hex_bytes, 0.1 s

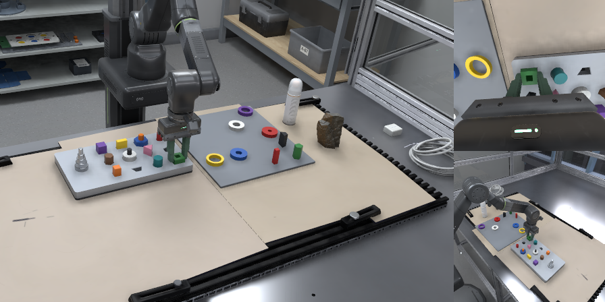R -50 856 1288, 0 100 1, -86 0 -51, 32. Base. Camera 1732, 6 54 84, 99 -10 0

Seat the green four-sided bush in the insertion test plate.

8008008008008008009EE800800800
